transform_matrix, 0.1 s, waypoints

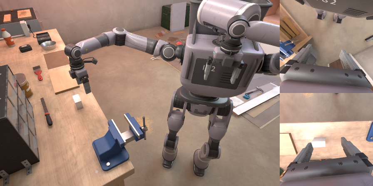R 291 -672 158, -1 1 -100, 59 81 0, 94. L 279 -19 321, 0 0 -100, 0 100 0, 94. Camera 920 -181 729, -74 -20 -65, -26 97 -1
right matrix: -0.809 0.587 -0.013 0.291 0.587 0.809 0.010 -0.672 0.016 0.000 -1.000 0.158; gripper: 0.094
left matrix: -1.000 -0.001 0.001 0.279 -0.001 1.000 -0.003 -0.019 -0.001 -0.003 -1.000 0.321; gripper: 0.094

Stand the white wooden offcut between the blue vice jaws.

right matrix: -0.732 0.681 -0.012 0.298 0.681 0.732 0.003 -0.723 0.010 -0.006 -1.000 0.119
left matrix: -1.000 -0.001 0.000 0.279 -0.001 1.000 -0.002 -0.019 0.000 -0.002 -1.000 0.321
